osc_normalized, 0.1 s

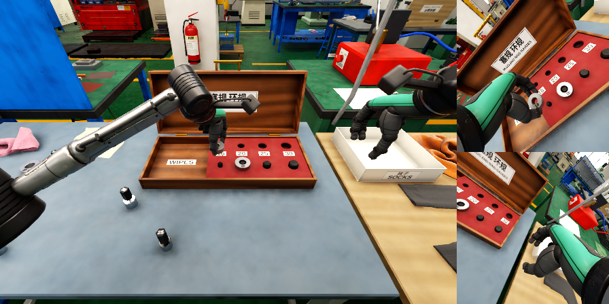R 484 -293 182, 0 1 -100, 100 -1 0, 47, tips 15 15 124, 24 77 125, 6 78 125, -10 40 66, -21 39 59. L 567 30 113, 0 0 -100, -98 18 0, 32, tips 15 -22 125, 24 -68 125, 6 -69 125, -10 -43 56, -22 -42 51. Base. Head 0 33. Camera 151 -1 449, 75 0 -66, 0 -100 0

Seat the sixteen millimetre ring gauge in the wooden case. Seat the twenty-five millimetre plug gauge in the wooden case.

[0.000, 0.000, 0.000, 0.000, 0.000, 0.000, 0.01, 0.000, 0.000, 0.000, 0.000, 0.000, 0.000, 0.000, 0.000, 0.000, 0.000, 0.000, 0.000, 0.000, 0.000, 0.000, 0.000, 0.000, 0.000, 0.000, 0.000, 0.000, 0.64, 0.000, 0.000, 0.000, 0.000, 0.000, 0.000, 0.000, 0.000, 0.000, 0.000, 0.000, 0.000, 0.000, 0.000, 0.000, 0.000, 0.000, 0.000, 0.000, 0.000]
